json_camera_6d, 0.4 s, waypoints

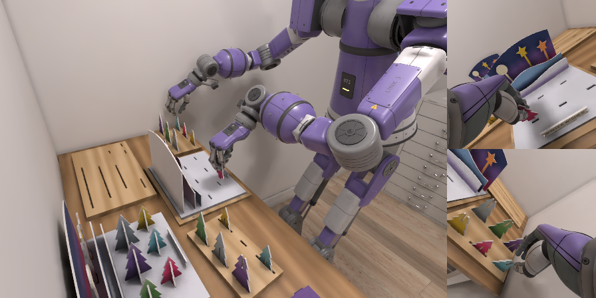R -192 -155 1093, -26 69 67, -83 20 -53, 13, tips 15 33 124, 24 60 125, 6 61 125, -10 41 66. L -11 48 796, -10 88 47, 84 -18 52, 0, tips 15 -39 124, 24 -51 126, 6 -53 125, -10 -42 56. Base. Camera 1337, 3 -86 -52
{"right": {"position": [-0.192, -0.155, 1.093], "rotation": [0.498, 0.695, -0.519, -0.826, 0.197, -0.528], "gripper": 0.013, "thumb": [0.015, 0.033, 0.124], "index": [0.024, 0.060, 0.125], "middle": [0.006, 0.061, 0.125], "ring": [-0.010, 0.041, 0.066]}, "left": {"position": [-0.011, 0.048, 0.796], "rotation": [-0.537, -0.448, 0.714, 0.837, -0.181, 0.516], "gripper": 0.000, "thumb": [0.015, -0.039, 0.124], "index": [0.024, -0.051, 0.126], "middle": [0.006, -0.053, 0.125], "ring": [-0.010, -0.042, 0.056]}, "base": [0.000, 0.000, 0.000]}

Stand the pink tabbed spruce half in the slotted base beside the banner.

{"right": {"position": [-0.191, -0.155, 1.092], "rotation": [0.493, 0.691, -0.529, -0.831, 0.193, -0.522], "gripper": 0.012, "thumb": [0.015, 0.033, 0.124], "index": [0.024, 0.060, 0.125], "middle": [0.006, 0.061, 0.125], "ring": [-0.010, 0.041, 0.066]}, "left": {"position": [-0.011, 0.053, 0.799], "rotation": [-0.534, -0.453, 0.714, 0.839, -0.177, 0.515], "gripper": 0.000, "thumb": [0.017, -0.055, 0.118], "index": [0.021, -0.043, 0.123], "middle": [0.005, -0.046, 0.122], "ring": [-0.010, -0.042, 0.056]}, "base": [0.000, 0.000, 0.000]}
